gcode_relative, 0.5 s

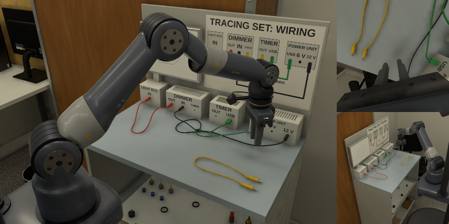R 559 -317 87, 1 0 -100, 76 65 1, 25. Base. Camera -305 -578 663, 72 50 -48, 55 -83 -3

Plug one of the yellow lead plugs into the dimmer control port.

G91 G1 X-83.8 Y-31.2 Z-15.3 A0.7 B0.5 C-36.2 S25.1
